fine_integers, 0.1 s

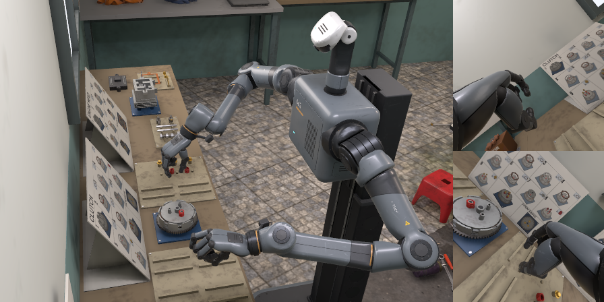R 507 -213 102, 0 1 -100, 98 19 0, 18, tips 17 23 124, 26 70 125, 6 44 75, -13 40 66. L 529 306 198, 64 -12 -75, -74 14 -66, 13, tips 17 -26 108, 26 -67 110, 6 -44 75, -13 -40 67. Base. Camera 731 1221 1154, -23 -80 -55, -97 25 4
50694,-21281,10154,-19915,-24260,-100,1762,1669,2291,12375,2561,7014,12543,560,4392,7496,-1313,4045,6645,52864,30642,19786,-16525,19906,-7481,1320,1722,-2571,10805,2578,-6705,10951,560,-4378,7497,-1309,-4010,6669,0,0,0

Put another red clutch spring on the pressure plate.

50275,-27185,8942,-19806,-24333,-126,1766,1679,2285,12372,2524,7024,12540,560,4394,7508,-1326,4011,6623,52863,30661,19789,-16531,19900,-7469,1322,1716,-2584,10804,2603,-6707,10948,560,-4379,7507,-1330,-4009,6590,0,2,2
